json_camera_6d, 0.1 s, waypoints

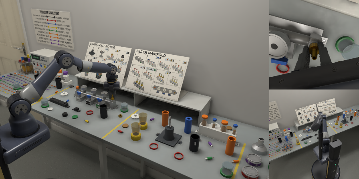R -162 59 1682, 1 90 43, 100 0 -2, 22. Base. Camera 853, -1 -90 -43
{"arm": {"position": [-0.162, 0.059, 1.682], "rotation": [0.017, -0.428, 0.904, 1.000, 0.001, -0.018], "gripper": 0.022}, "base": [0.000, 0.000, 0.000]}

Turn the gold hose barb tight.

{"arm": {"position": [-0.164, 0.060, 1.680], "rotation": [0.451, -0.385, 0.805, 0.892, 0.189, -0.410], "gripper": 0.012}, "base": [0.000, 0.000, 0.000]}
